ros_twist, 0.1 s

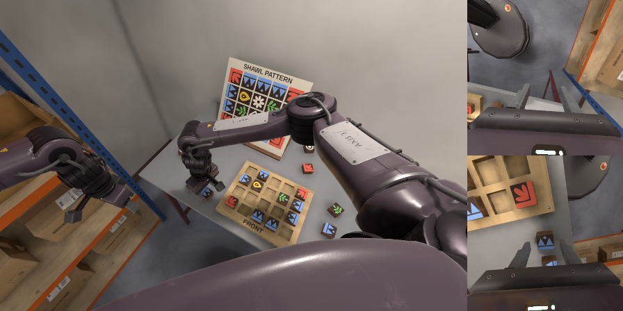R 456 -10 857, 0 -1 -100, -58 81 0, 60. L 435 245 943, 0 0 -100, 59 81 0, 60. Base. Camera 127 -18 1516, 56 -17 -81, -28 -96 0

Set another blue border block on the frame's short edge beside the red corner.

right_twist: {linear: {x: 0.006, y: 0.007, z: -0.005}, angular: {x: 0.00, y: 0.00, z: 0.00}}
right_gripper: {position: 0.060}
left_twist: {linear: {x: 0.000, y: 0.000, z: 0.000}, angular: {x: 0.00, y: 0.00, z: 0.00}}
left_gripper: {position: 0.060}
cmd_vel: {linear: {x: 0.000, y: 0.000}, angular: {z: 0.00}}
